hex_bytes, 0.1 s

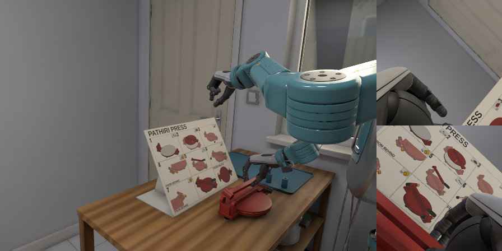R 239 376 851, -26 95 18, -69 -31 65, 10, tips 15 34 124, 21 59 125, 4 60 126. L 89 86 818, -30 82 49, 43 57 -70, 5, tips 15 -33 124, 16 -62 126, 6 -44 74. Base. Camera 466, 1 21 98, 100 -4 0

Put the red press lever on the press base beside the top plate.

7FE7F882080680A7D8FFF800800800800800800800800800800800800800800800F31800800800800800800800800800800800800
